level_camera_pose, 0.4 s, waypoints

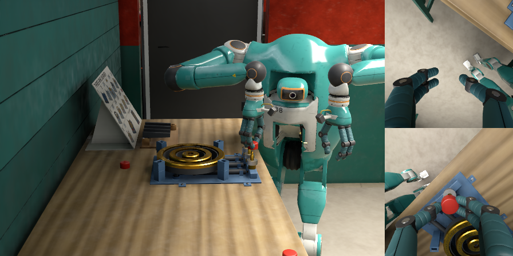R 200 509 1577, 0 100 -1, -64 -1 -77, 23, tips 0 -20 144, 12 20 146, -12 20 146. L 426 491 1422, 0 100 0, -49 0 87, 38, tips 0 28 145, 12 -27 147, -12 -27 146. Base. Camera 628, 0 28 96, 100 0 0
R550627644500600499436499423023t500500500i500500500m500500500 L607623606500600500451500587038t500500500i500500500m500500500 B500500500

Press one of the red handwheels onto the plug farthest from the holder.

R550628644500600499435499424009t500532483i500472487m500472487 L606623605500600500451500587038t500499500i500501500
